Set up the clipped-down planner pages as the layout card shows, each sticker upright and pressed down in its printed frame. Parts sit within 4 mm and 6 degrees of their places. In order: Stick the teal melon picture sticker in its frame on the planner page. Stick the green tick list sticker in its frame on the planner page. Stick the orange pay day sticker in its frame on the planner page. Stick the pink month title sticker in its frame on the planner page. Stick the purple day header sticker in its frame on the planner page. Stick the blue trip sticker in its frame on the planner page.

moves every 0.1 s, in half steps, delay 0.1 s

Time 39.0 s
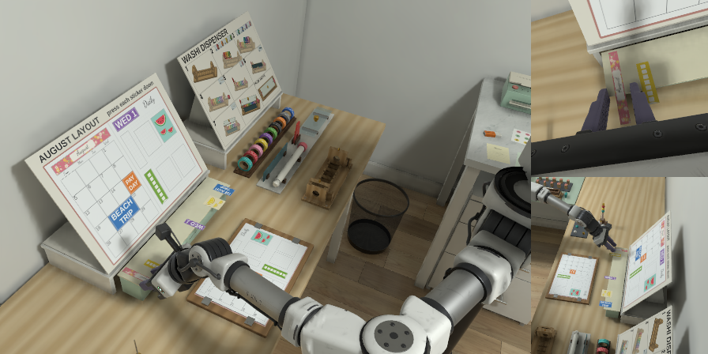C540 R451712404437573529542500591030e558652334

hold
hold
hold
hold
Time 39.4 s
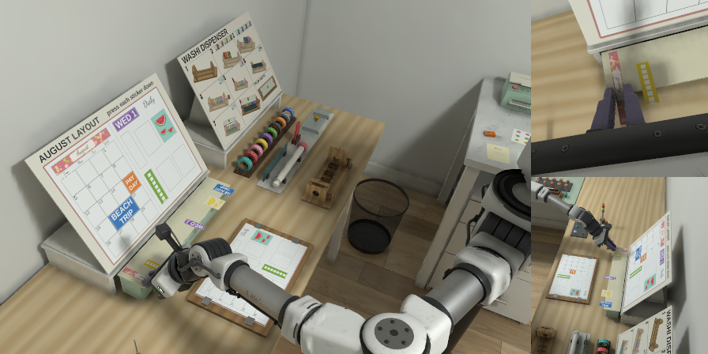C540 R451712404437573529542500591014e558651334

R500500500500500500496
hold
hold
R502492500
R504484499
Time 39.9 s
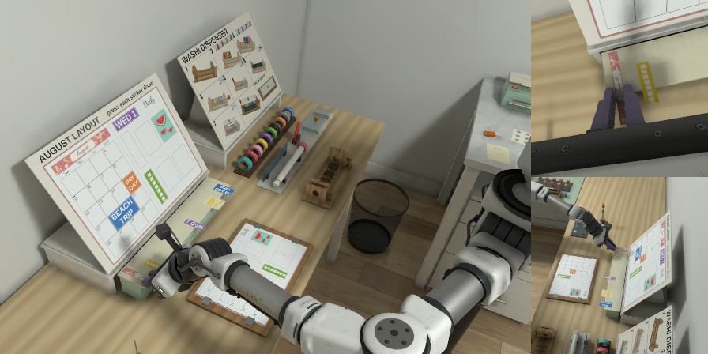C540 R451712404437573529542500591014e558651334

R508482497500506500500
R514484498500514500500
R520486501500524500500
R524486505500530500500
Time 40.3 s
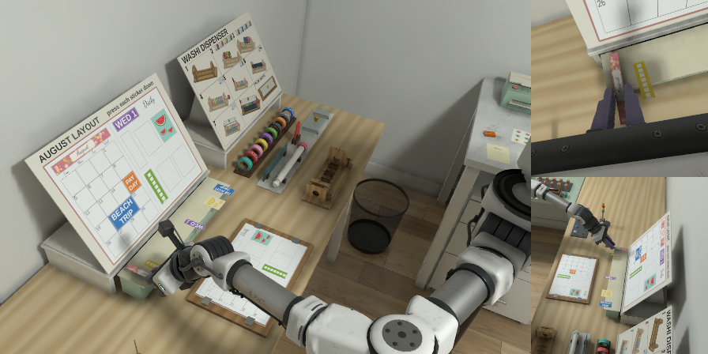C540 R454708404439573533548500588014e560649332

R527490508500536500500
R529494512500538498500
R529498512500538498500
R530498514500538500500
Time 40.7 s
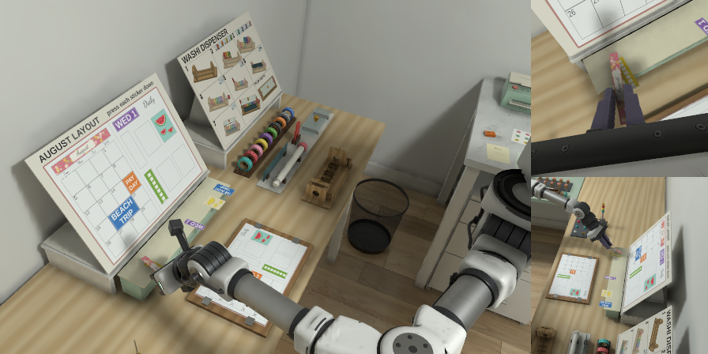C540 R459706406450573547568500573014e563651329

R530500516500538500500
R530502514500538500500
R528504514500540500500
R528506514500540500500
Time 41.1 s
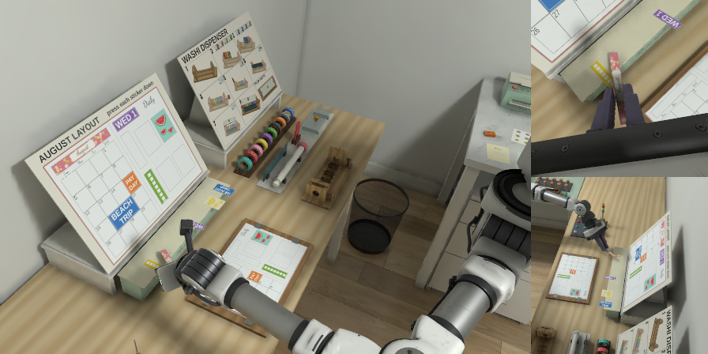C540 R466706409465573559586500551014e564658328

R528508516498538500500
R528510516498538500500
R528512514500538498500
R527512512500538498500
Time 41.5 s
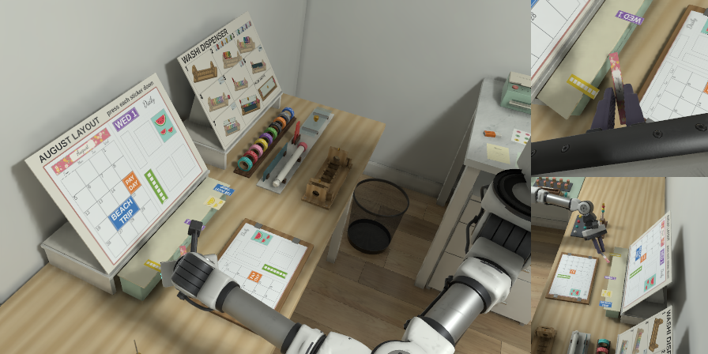C540 R472708412483573566597500525014e562663331

R526514514500538500500
R527516512500538500500
R527518512498538500500
R525520509498538500500
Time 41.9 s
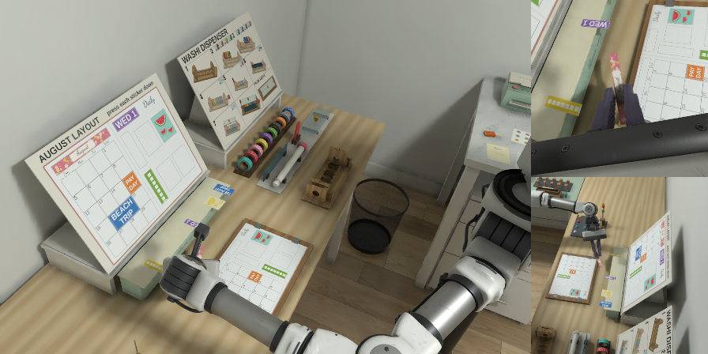C540 R477711414502573569600500497014e558667335

R523522509498538500500
R519522507500536498500
R518522504500532498500
R514520504500528500500
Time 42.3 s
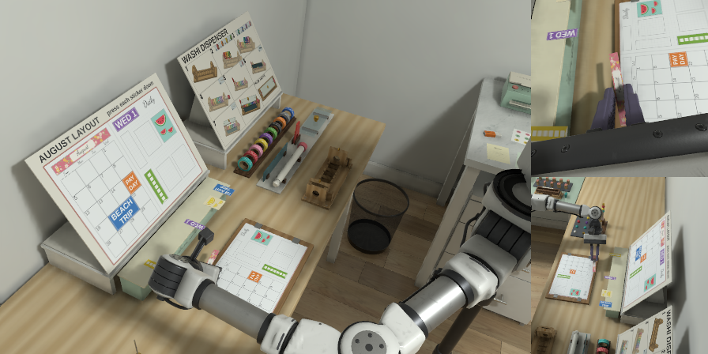C540 R482715416521573565596500470014e554669342

R512518504498520500500
R508516501498510500500
hold
R502502498500502500500
